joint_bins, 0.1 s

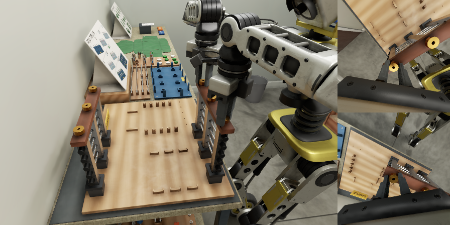R joints 104 22 -79 107 -72 101 -132, 352 -37 1100, -1 0 -100, -64 77 1, 24. L joints 117 48 -93 119 -67 96 23, 350 166 1099, 1 0 -100, -75 -67 -1, 24. Torso joints 420. Base. Camera 538 584 1419, -10 -82 -57, -99 12 -1

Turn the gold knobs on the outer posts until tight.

130 128 126 128 129 126 147 41 126 128 130 127 128 129 86 36 128 128 128 128
